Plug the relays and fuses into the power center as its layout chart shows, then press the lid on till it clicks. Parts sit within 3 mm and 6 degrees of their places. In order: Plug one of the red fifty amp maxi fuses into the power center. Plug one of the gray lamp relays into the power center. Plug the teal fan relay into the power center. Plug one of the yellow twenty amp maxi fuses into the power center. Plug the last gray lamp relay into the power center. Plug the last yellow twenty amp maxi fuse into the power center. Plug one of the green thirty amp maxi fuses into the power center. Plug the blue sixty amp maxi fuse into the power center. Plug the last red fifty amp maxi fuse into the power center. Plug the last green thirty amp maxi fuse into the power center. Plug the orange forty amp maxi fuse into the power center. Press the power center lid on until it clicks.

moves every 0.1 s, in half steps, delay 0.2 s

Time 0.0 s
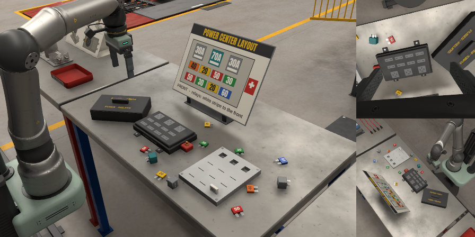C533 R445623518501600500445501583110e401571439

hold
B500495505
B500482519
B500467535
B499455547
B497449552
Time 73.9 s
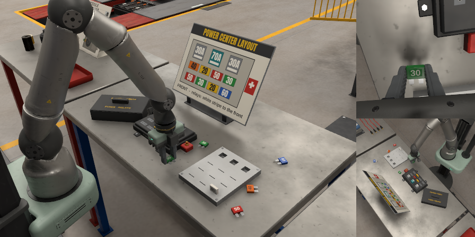C533 R479687472501600500577499563028e435553449

R498516500
R500508500
R500504500
hold
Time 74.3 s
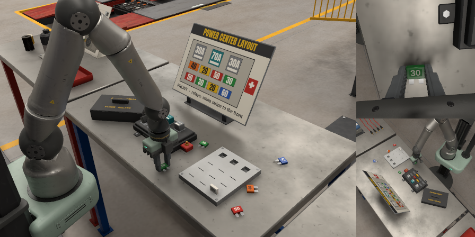C533 R476692471500600500575500566028e438554449

hold
R500506500500500500513
hold
R502500500
hold
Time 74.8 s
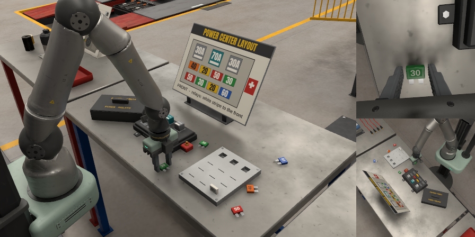C533 R476692471500600500575500566041e438554449

R502500500
R502500500500500500495
hold
hold
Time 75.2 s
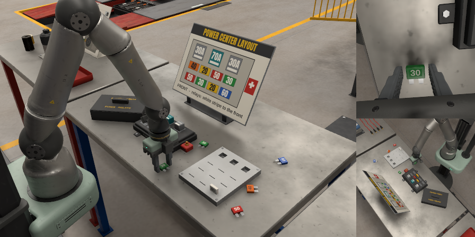C533 R476692471500600500575500566036e438554449

R500490500
R500476500
R500460502495500495500
R498450502486500489500
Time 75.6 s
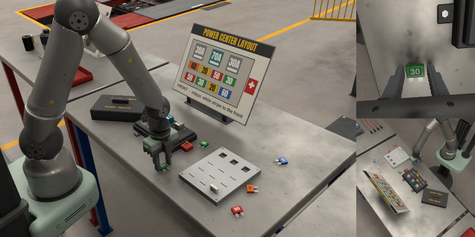C533 R476690471500600500575500566036e436553449

R495454503477500481500
R495466505472502476505
R495478507468502475500
R494484509465500473500
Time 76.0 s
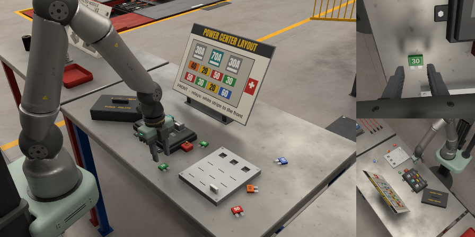C533 R475680472513598485576500565041e423549454

R492490511462502468500
R492494511458502463500
R494502509453502460500
R496508509450502455500
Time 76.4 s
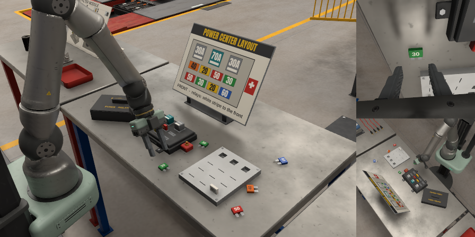C533 R474678474532586461576501565041e421549462

R499512506457500459500
R500512500469500471500
R501510496483502484500
hold
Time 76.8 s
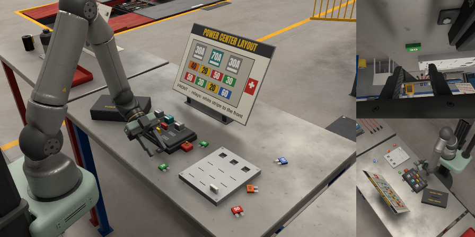C533 R473679475554556437577500564041e428559485

R500502500498500500500
hold
hold
R504514491e516508501
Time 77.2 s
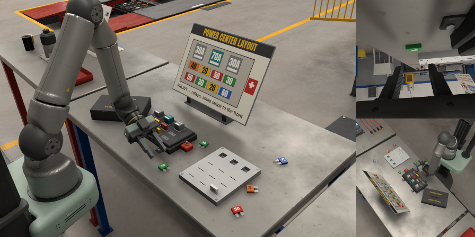C533 R473680475556550433577500564041e430564492

R512534482
R516540481500500502500
R511534486
R508524489
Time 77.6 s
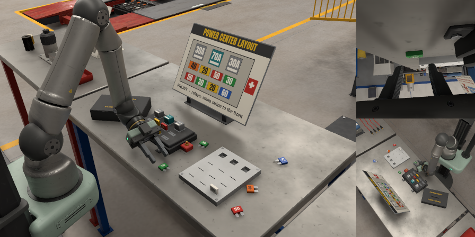C533 R475686472555550433577500564041e435568494

R505518493
R503510496
hold
hold
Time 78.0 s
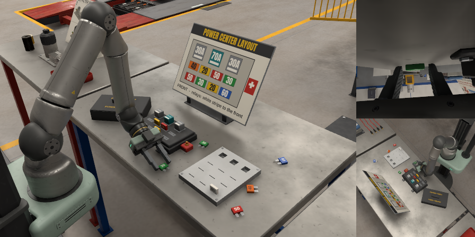C533 R477690471555550433577500564041e438572496

R500502498500500500460
hold
hold
hold
hold
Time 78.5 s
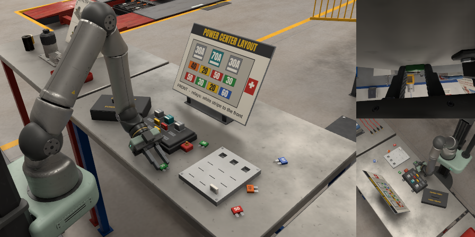C533 R477690470555550433577500564028e438572496

hold
R502488500
R502474500502500500500
R501456504513504494500
R502444513529506489500
R502448519548512483500
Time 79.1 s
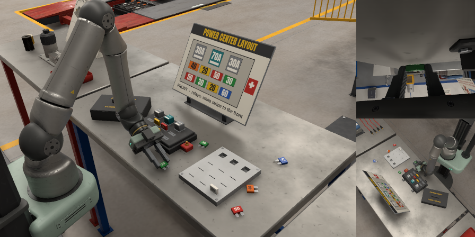C533 R477686471555551434577498563028e434566491

R504460529564520478500
R506468540569524479500
R509474549571526483500
R510478553569530489500
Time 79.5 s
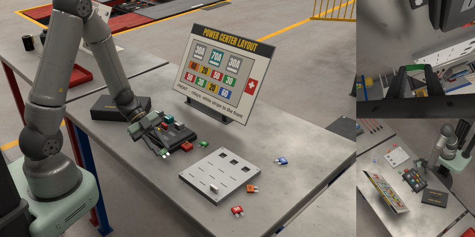C533 R478676476557566451581464546028e422553474

R509480559571532494500
R510486561570534498500
R510490561569534502500
R511496559568536505500
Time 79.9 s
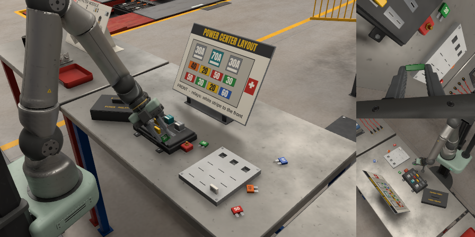C533 R480671489554581478583444500028e414548463

R508500553567538511500
R507506546564538517500
R506512540563538521500
R506522530555534523500
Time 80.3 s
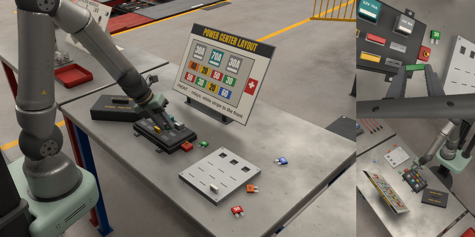C533 R482670501547588508578463450028e413547460

R504528521544528523500
R502524511526516513500
R500514502
R496510501
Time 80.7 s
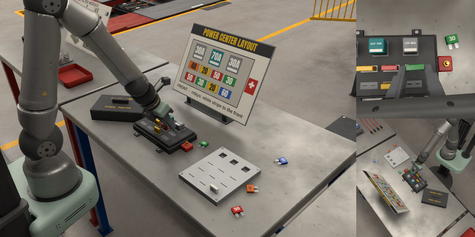C533 R483674507538587530567496426028e419548460

R500506498500500500500
R500504500
hold
hold
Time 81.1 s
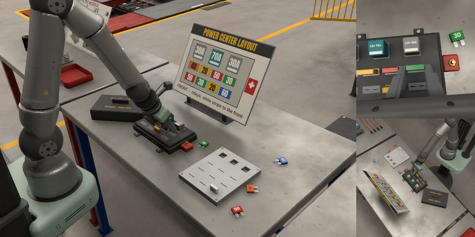C533 R483676507538587533565500424028e420549463

hold
R498504500
R498510500
R500514500
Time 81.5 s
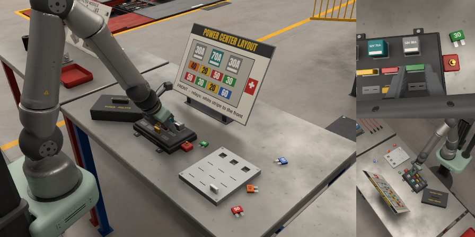C533 R483677507538587532565500424028e420549463

R500514500
R500510500
hold
hold
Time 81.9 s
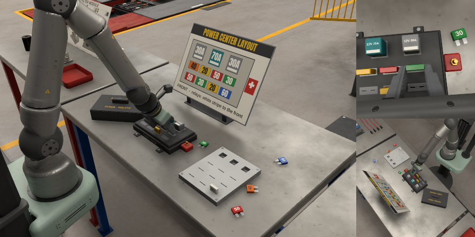C533 R483679508538587533565500424028e420550466

R500510500
R500516498
R500520498
R500524500498500502500
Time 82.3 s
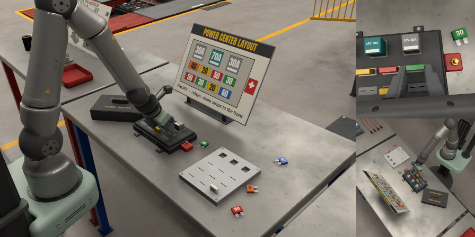C533 R483680507538586533565500424028e421551468

R500522500
hold
hold
R498506498
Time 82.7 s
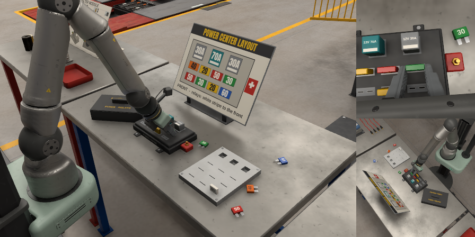C533 R483682508539586533565500424028e421551470

R500498498
R498496498
hold
hold
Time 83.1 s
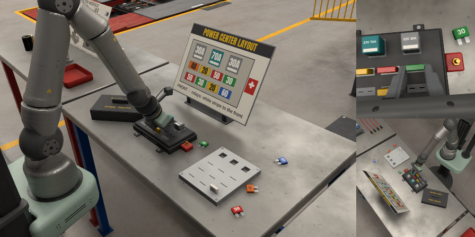C533 R483682508537587532565500424028e422551469

R498496498500500500510
R498496498500500500507
hold
hold
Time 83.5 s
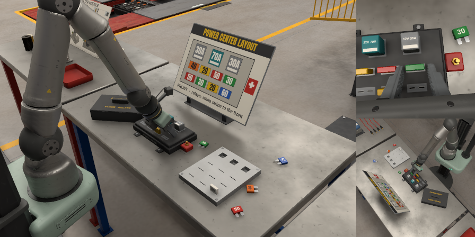C533 R482681507537587533565500424036e421551469

hold
hold
R498482500
R495464495
R498460491
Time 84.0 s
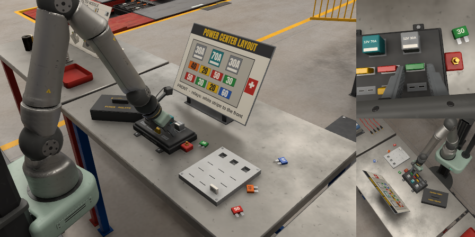C533 R483681507537587532565500424035e421551468

R508466491500504498500
R532470484501510494500
R556474474504514491506
R585484464504516491500
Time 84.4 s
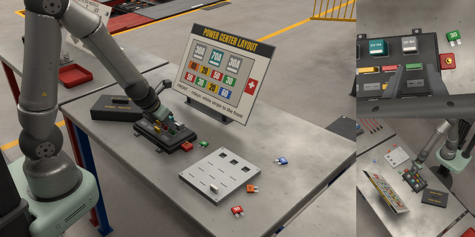C533 R483673506539587532564500423035e418548458

R602490459504516491500
R611496455504516491500
R611498457504514491500e553520519
R610502459504512491500e558524516
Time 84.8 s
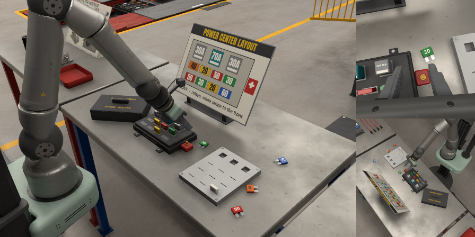C533 R500669498548583529555498416041e422549458

R610504459504510491500e564528507
R613506457504510491500
R612510459504512493500
R610512459504512491500
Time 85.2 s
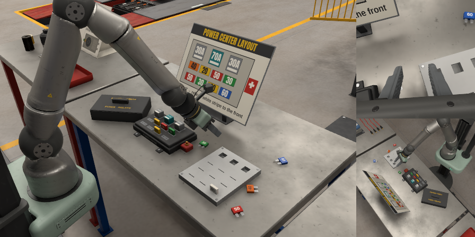C533 R528670488557578527546497411041e439556460

R610512461504512491500
R611514463506512489500
R607518462507514487500
R596522470507516487500
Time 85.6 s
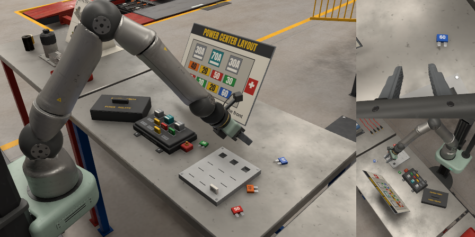C533 R549673480563574524538497408041e451563459

R577524481507516487500
R551524488506510489500
R525518499504506493500e515530536
R510508502e505516525
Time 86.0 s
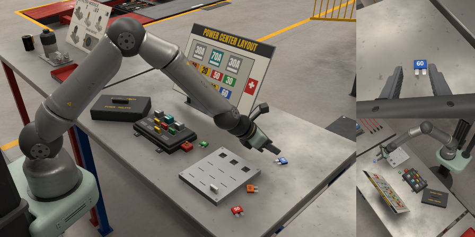C533 R570678472572567520527499404041e463575463

Re502506511
R500500498
hold
hold
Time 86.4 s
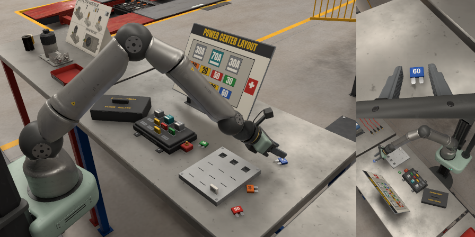C533 R574680472574564519525500403041e466579467

hold
R507522504
R517542507
R519544506
R514532503
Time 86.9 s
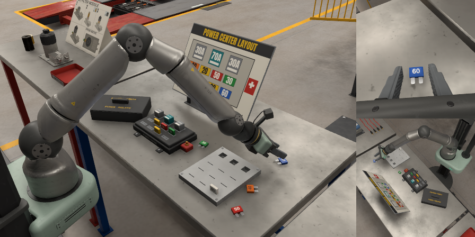C533 R574682472574564519525500403041e467581468

R510522502
R507516504
hold
hold
